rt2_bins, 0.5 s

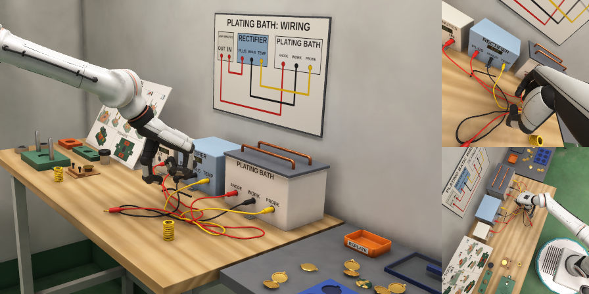R 617 -262 882, -2 4 -100, 97 -25 -3, 13, tips 24 43 155, 25 91 157, 9 62 105, -14 57 94, -30 55 84. Base. Camera -62 -1312 1323, 61 75 -26, 78 -62 2

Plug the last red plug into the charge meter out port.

0 106 145 121 150 121 196 231 128 128 128 128 128 128 128 128 128 128 128 128 128 128 128 128 128 128
